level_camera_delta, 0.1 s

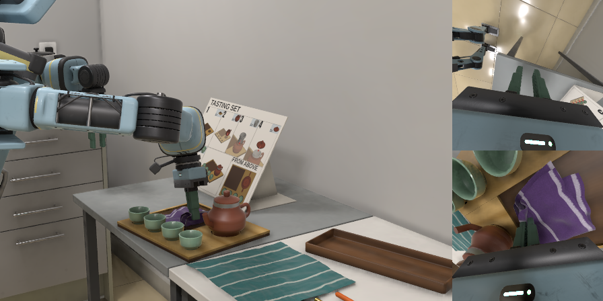R -82 547 1525, 13 96 -24, -44 27 86, 3. L -394 444 1887, 1 100 -1, 78 0 62, 22. Base. Camera 579, 0 24 97, 100 0 0

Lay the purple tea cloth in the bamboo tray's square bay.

R504500502500500500501 L500500500 B500500500
